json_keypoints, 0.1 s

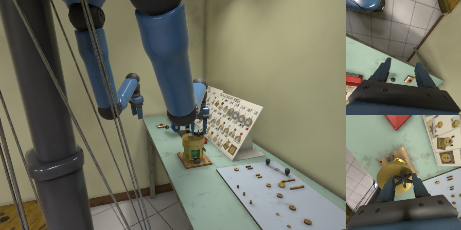R 498 86 151, 0 0 -100, 77 -64 0, 46. L 390 504 163, 11 10 -99, 2 99 10, 64. Base. Camera -166 -581 527, 58 76 -30, 79 -61 -3
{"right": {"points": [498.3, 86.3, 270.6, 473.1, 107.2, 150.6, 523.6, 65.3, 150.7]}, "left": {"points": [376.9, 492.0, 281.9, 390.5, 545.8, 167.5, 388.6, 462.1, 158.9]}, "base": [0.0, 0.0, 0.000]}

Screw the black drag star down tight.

{"right": {"points": [498.8, 87.4, 271.4, 468.8, 111.8, 151.4, 528.9, 62.7, 151.4]}, "left": {"points": [377.0, 492.3, 281.7, 390.6, 546.1, 167.3, 388.7, 462.3, 158.7]}}
